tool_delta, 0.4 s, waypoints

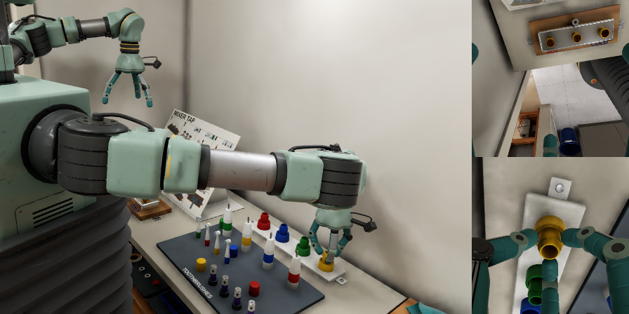R 274 537 806, 1 100 0, -93 1 -35, 28, tips 0 -23 147, 19 10 146, -19 11 146. L -331 255 1212, 0 100 0, 85 0 -52, 142, tips 0 82 147, 71 -41 147, -71 -41 147. Base. Camera 593, 2 34 94, 100 -7 0

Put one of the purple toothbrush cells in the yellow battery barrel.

R525556428499499500510t500495500i504503500m496503500 L500500500500500500500 B500500500
